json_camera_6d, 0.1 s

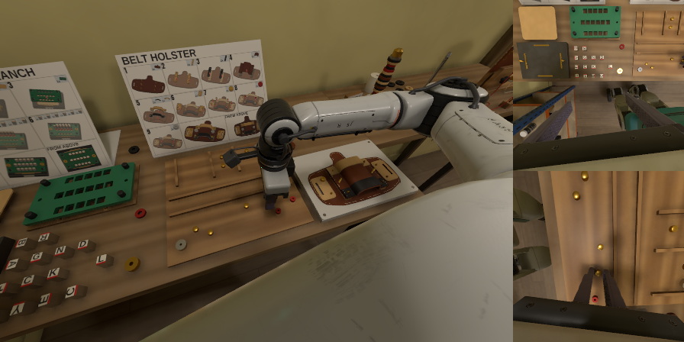R 33 80 519, 0 61 79, -11 -78 61, 23. L -378 98 124, 0 62 79, 90 -34 27, 128. Base. Head -25 52. Camera 473, 0 -62 -79
{"right": {"position": [0.033, 0.080, 0.519], "rotation": [-0.994, 0.086, -0.071, -0.112, -0.784, 0.611], "gripper": 0.023}, "left": {"position": [-0.378, 0.098, 0.124], "rotation": [-0.430, -0.711, 0.557, 0.903, -0.339, 0.265], "gripper": 0.128}, "base": [0.000, 0.000, 0.000], "head": [-0.443, 0.906]}

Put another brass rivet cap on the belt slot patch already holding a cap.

{"right": {"position": [0.033, 0.080, 0.519], "rotation": [-0.994, 0.086, -0.071, -0.112, -0.784, 0.610], "gripper": 0.000}, "left": {"position": [-0.378, 0.098, 0.124], "rotation": [-0.430, -0.711, 0.557, 0.903, -0.339, 0.265], "gripper": 0.128}, "base": [0.000, 0.000, 0.000], "head": [-0.441, 0.904]}
